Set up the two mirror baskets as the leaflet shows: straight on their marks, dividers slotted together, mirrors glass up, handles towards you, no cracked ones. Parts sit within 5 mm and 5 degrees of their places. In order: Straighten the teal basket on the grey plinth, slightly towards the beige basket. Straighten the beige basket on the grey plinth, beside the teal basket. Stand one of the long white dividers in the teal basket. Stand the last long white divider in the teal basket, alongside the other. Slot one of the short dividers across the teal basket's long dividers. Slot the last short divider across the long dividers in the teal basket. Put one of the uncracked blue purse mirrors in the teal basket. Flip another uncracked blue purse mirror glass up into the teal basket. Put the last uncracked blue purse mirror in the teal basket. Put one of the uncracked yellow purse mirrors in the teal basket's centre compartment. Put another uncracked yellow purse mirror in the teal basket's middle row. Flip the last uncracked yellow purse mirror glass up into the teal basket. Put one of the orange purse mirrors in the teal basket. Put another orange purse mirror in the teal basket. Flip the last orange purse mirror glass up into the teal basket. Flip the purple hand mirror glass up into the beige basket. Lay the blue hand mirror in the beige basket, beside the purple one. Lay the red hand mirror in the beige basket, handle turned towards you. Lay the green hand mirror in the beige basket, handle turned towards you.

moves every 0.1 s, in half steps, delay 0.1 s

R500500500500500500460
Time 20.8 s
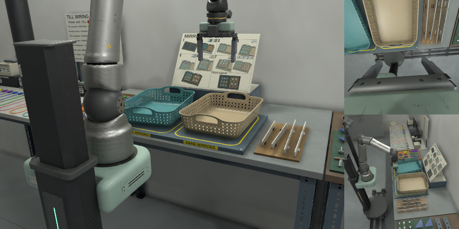C519 R538541519500600500587500451110e461465475

R492512516500500500460
R478528538500498500460
R466544559500496500462
R460552571500494500500
R454556577500494500500
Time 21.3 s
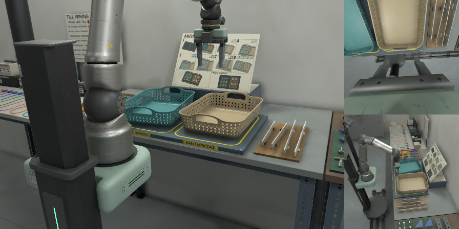C519 R532549528500600500588500453070e461465478

R454556577500496500500
R456556576500496500500
R456558579500494500500
R456558579
R454556577503496500500
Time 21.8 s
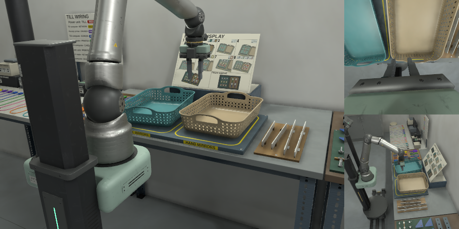C519 R519566552500600499591500457032e461470494

R456556576503494500500
R456556576500494500500
R462550567500496500500
R470540554e490524544
R482524533502498499500
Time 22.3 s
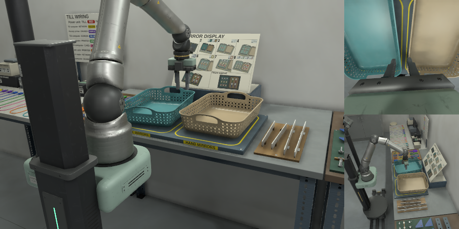C519 R508580570500600499592500461032e460476507

R493510515
hold
hold
hold
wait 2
R510516520
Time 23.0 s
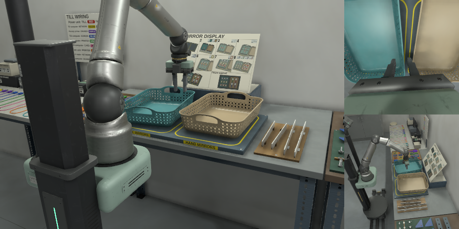C519 R507582573500600500592500462032e459478511

R521532539
R524542544
R518540536
R512540523
R505538511
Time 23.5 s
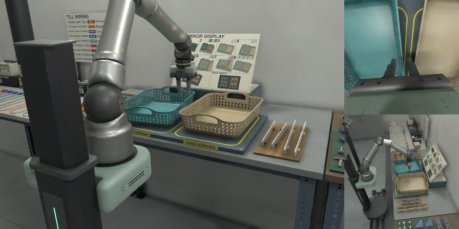C519 R511590581500600500592500462032e463486520

R501534502501500502500
R500532500
R500520500
hold
R500500500
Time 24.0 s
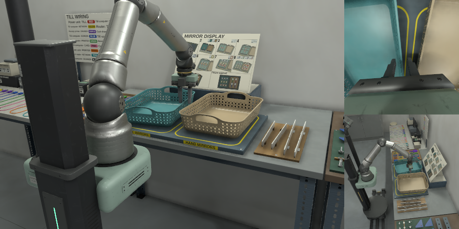C519 R512599583499600500592500462032e465490524

hold
R500500500500500500468
hold
hold
hold
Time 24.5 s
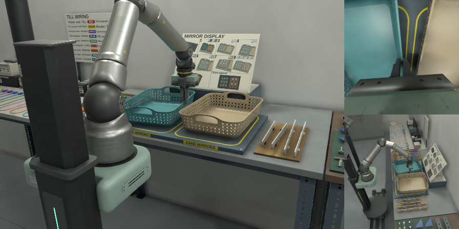C519 R512599583499600500593501462007e465490524

hold
hold
R501500487499504498500
R500500476498510497500
R501500470498510497500
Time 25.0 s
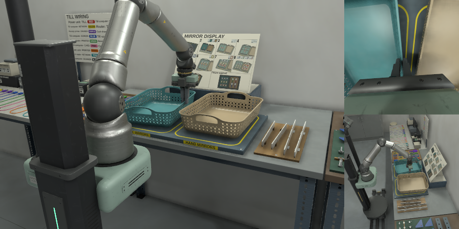C519 R512599581498600501592502460006e465489524

R499502471498510497500
R499502471498510497500
R499502474498508497500
R499500486
R501500494498500497512
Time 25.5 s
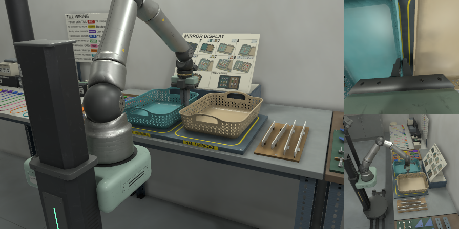C519 R511599574499600501587501452007e464486520

hold
R500500500499500498500
hold
hold
R500476500
R503450498
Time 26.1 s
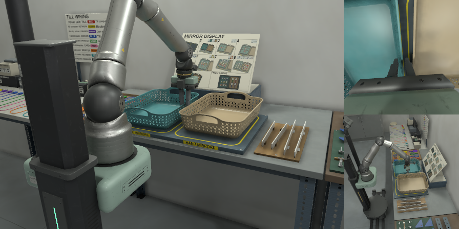C519 R512599573500600500588500452018e463485520

R514436485500502500500
R527438473500504500500e495478469
R531452471500504500500
R524468478
R513484488500502500500
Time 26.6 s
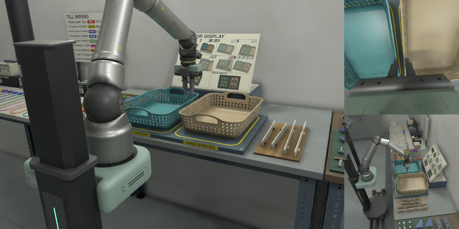C519 R516584569500600500586500450018e462480512

hold
hold
hold
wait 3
R511516519
R522532538
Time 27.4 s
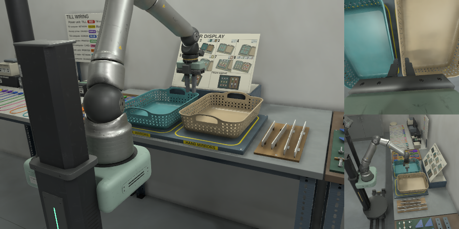C519 R518582567500600500586500449018e462479511

R524542544498500501500
R521542536
R514540522
R505538511
R500534503
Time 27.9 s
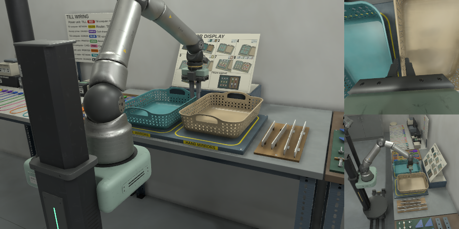C519 R523592577499600499586500449018e468488522

R500534500
R500520500
hold
hold
R500500500500500500482
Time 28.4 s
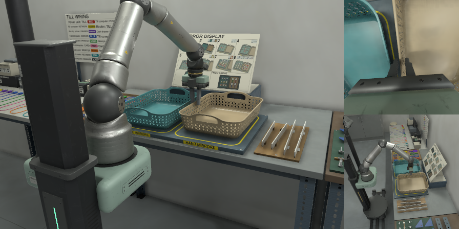C519 R524599577500600500586500449018e469491524

hold
hold
hold
hold
hold
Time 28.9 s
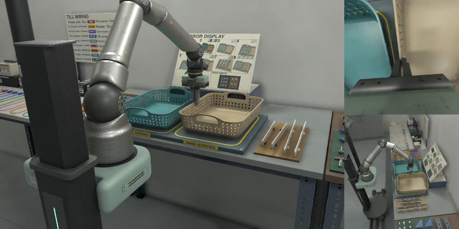C519 R524599577500600499586499449007e469491524

R493500490501498502500
R484500482
R482500478
R482502478
R485500479502500503500
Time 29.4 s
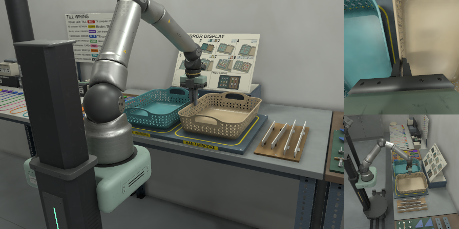C519 R521599574501600499587499450007e467489522

R486500481
R490502490
R495500496502500503512
R498500501
hold
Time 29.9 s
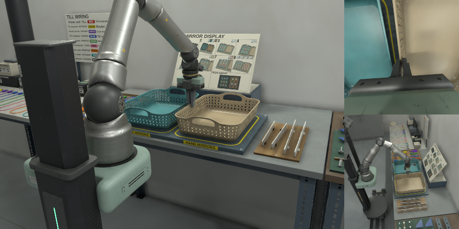C519 R518599570501600499587499451019e466486519

hold
hold
hold
R505468496
R517440490500500500504
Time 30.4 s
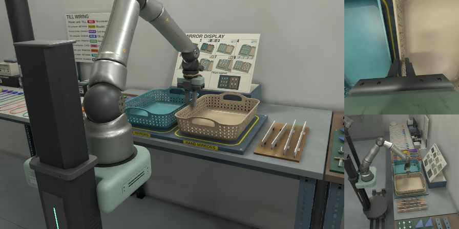C519 R518599570500600500587500451019e466486519

R548456471
R579488453
R594500445e544508496
R594502442500498500500
R592504443
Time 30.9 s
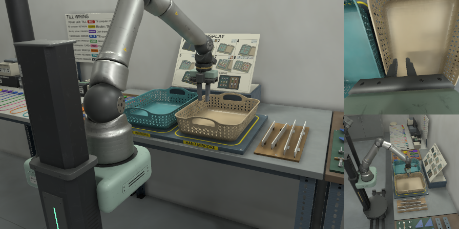C519 R534590561500600500587500451023e473483514

R594502442
R591502442
R592504443
R594504445499498498500
R592504443
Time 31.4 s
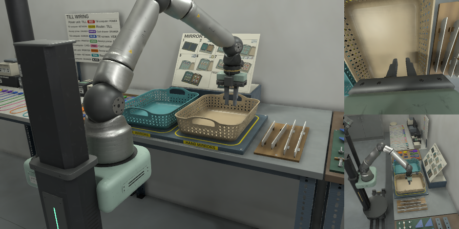C519 R560591545499600500588501452023e488488511

R592508443e560534491
R594512442e562540490
R594518445e566546485
R591524445500498500500e568550481
R589528446
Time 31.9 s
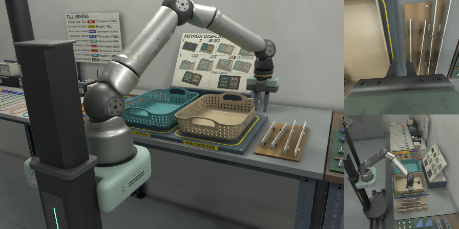C519 R588595527500600500588500453023e510502507

R586532448
R572528456
R554520469
R528510485
R508504494
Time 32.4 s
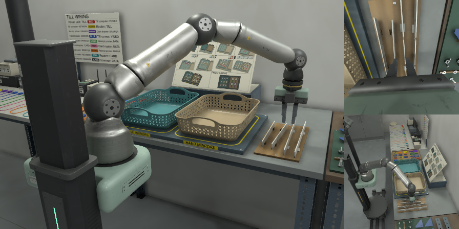C519 R607601516499600499588500453023e523513501

hold
hold
hold
R501520504
R503540508
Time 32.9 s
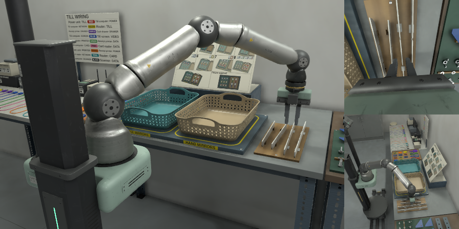C519 R608602515500600500588500453023e523514501

R505548506
R504544505502500499500
R502538503
R501532502
R500516500
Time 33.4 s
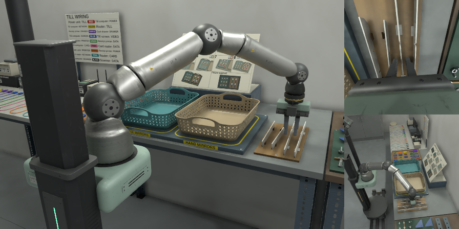C519 R609614517500600500588500453023e526520502

R500504500
hold
hold
R500500500500500500478
hold
hold
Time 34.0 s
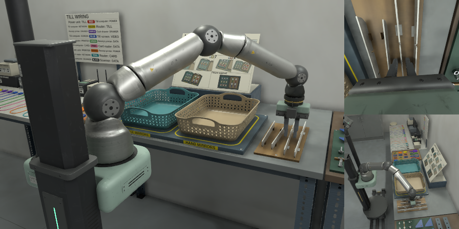C519 R609615517500600500588500453002e527521502

hold
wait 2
R500466500
R495432504
R468424518
R438436534e443434526
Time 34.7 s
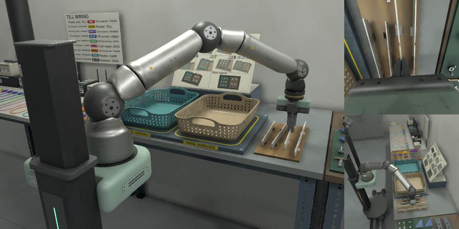C519 R607606517500600500588500453002e522514502

R421444544
R416452548
R413460550
R411464551
R409472551
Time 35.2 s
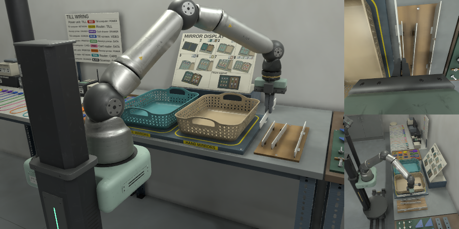C519 R587593529501600500588500453002e507499508

R407480552
R406488555
R406494555498502501500
R406498555
R406498555e441480513
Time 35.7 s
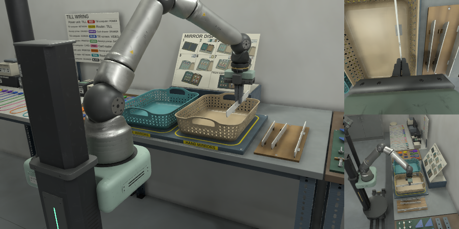C519 R561588544500600500588500453002e488487511

R405498553e441482510
R404500554e446484507
R406500555e447486506
R408498554e450490506
R406498555e452492505
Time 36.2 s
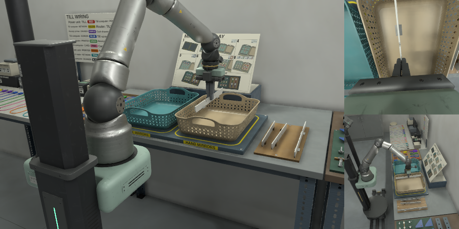C519 R535588559500600500588500452002e473483513

R405500553e453494507
R405502553e454496508
R406504555e457500512
R406508555e459506515
R406512555501502502500e460510516
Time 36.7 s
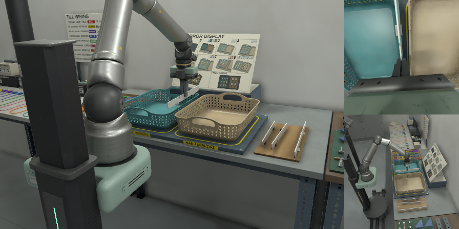C519 R509588574500600500588500452002e459481516

R406514555
R407516552
R409520551
R415524549
R445538532
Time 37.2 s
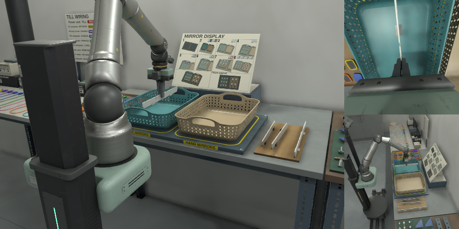C519 R483592589500600500587500451002e448485521

R476548515
R494532505
R498510501
hold
R502500499
